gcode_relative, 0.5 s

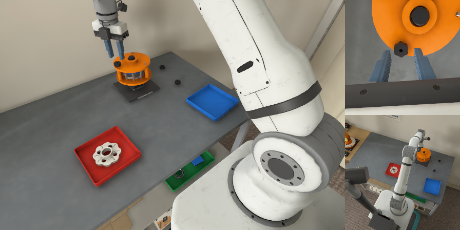R 704 47 182, 0 0 -100, -84 -55 0, 36. Base. Camera 44 282 541, 55 -43 -72, -61 -80 0

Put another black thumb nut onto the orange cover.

G91 G1 X-42.3 Y-104.7 Z5.8 A0.1 B-0.1 C34.1 S36.4
